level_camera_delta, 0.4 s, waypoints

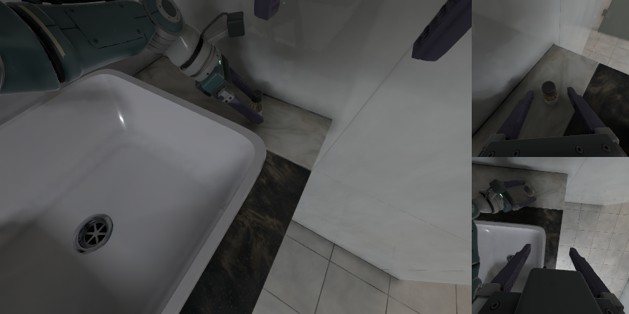R 60 41 120, 0 100 0, 86 0 -51, 80. L 42 288 312, 66 74 8, 12 0 -99, 70. Camera 316, 0 85 52, 100 0 0

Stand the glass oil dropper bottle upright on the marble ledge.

R500500500 L476430497500500500510
